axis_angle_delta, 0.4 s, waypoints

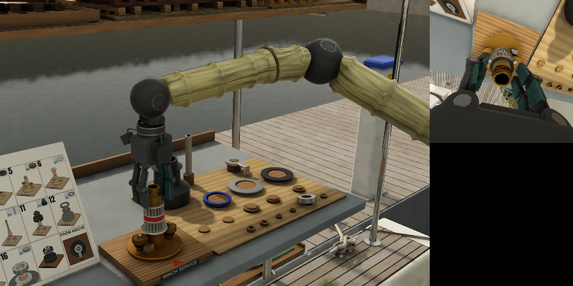R 806 169 168, 0 0 -100, -38 -93 0, 56. Camera 210 1055 684, 42 -84 -34, -89 -45 1

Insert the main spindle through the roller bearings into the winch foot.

position: 1.1 -3.3 7.0; rotation: 0.61 -0.79 -0.05 0.1; gripper: 3.8
